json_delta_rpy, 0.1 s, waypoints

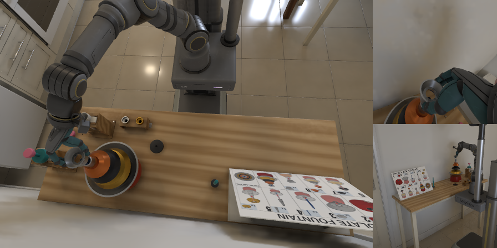R 579 -267 329, 33 18 -93, 56 -83 4, 36, tips 12 13 104, 18 62 105, 4 60 105. Base. Camera 642 74 823, -33 -11 -94, -8 99 -8

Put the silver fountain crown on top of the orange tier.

{"arm": {"position": {"x": 1.4, "y": -4.7, "z": -1.9}, "rotation": {"roll": -0.3, "pitch": -0.7, "yaw": -0.4}, "grip": 0.25, "thumb": {"thumb_x": 1.1, "thumb_y": 16.4, "thumb_z": -2.2}, "index": {"index_x": -0.5, "index_y": -10.6, "index_z": -1.6}, "middle": {"middle_x": 0.3, "middle_y": -5.2, "middle_z": -1.4}}, "base": {"forward": 0.1, "left": 0.0, "turn_left": 0.0}}
